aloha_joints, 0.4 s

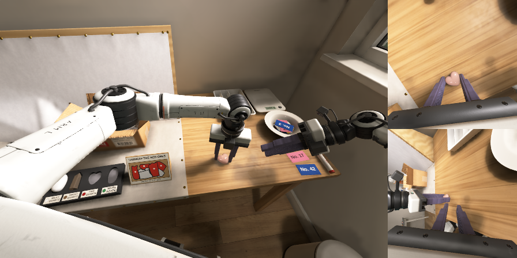R joints 74 51 -89 76 -45 66 1, 499 -161 89, -9 76 -64, 8 -63 -77, 26. L joints 76 7 -92 75 -102 83 73, 473 -16 19, 0 0 -100, 6 -100 0, 45. Torso joints 306. Base. Head 15 48. Camera 146 20 532, 65 17 -74, 26 -97 0
[1.335, 0.115, -1.602, 1.316, -1.784, 1.454, 1.278, 0.35, 1.284, 0.884, -1.556, 1.326, -0.785, 1.158, 0.021, 0.21, 0.306, 0.000, 0.000, 0.000, 0.261, 0.837]

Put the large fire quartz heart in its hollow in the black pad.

[1.443, 0.232, -1.528, 1.517, -1.694, 1.574, 1.327, 0.31, 1.284, 0.884, -1.556, 1.327, -0.785, 1.158, 0.020, 0.21, 0.306, 0.000, 0.000, 0.000, 0.261, 0.837]
